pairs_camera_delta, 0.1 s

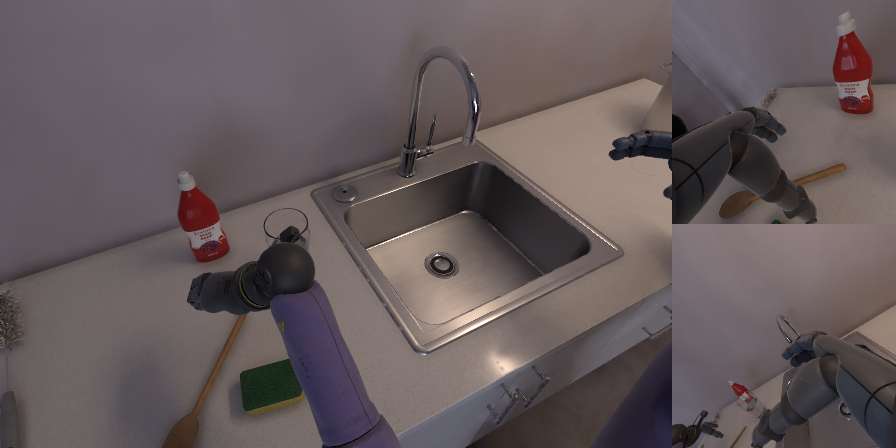R 430 -77 549, -97 24 4, -14 -68 72, 83, tips 17 -11 104, 26 92 107, 7 92 107. L -166 124 636, -5 51 86, 100 9 1, 83, tips 17 11 104, 26 -92 107, 7 -92 107. Camera 667, -3 -70 -71

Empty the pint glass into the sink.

R: position x=+0 y=+0 z=+0 rotation rx=+0.0 ry=+0.0 rz=+0.1 | L: position x=+19 y=-11 z=+0 rotation rx=+8.6 ry=-2.3 rz=-2.2 thumb thumb_x=+0 thumb_y=+0 thumb_z=+0 index index_x=+0 index_y=-1 index_z=+0 middle middle_x=+0 middle_y=+0 middle_z=+0
